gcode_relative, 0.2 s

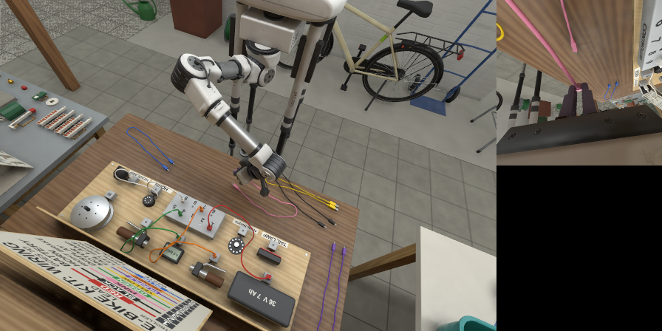R 604 87 924, -20 -57 -80, 94 -34 1, 11. Base. Camera 1041 255 1658, -54 -16 -83, -41 91 9

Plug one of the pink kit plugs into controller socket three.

G91 G1 X15.5 Y-7.4 Z37.9 A9.0 B-3.7 C-7.5 S0.0
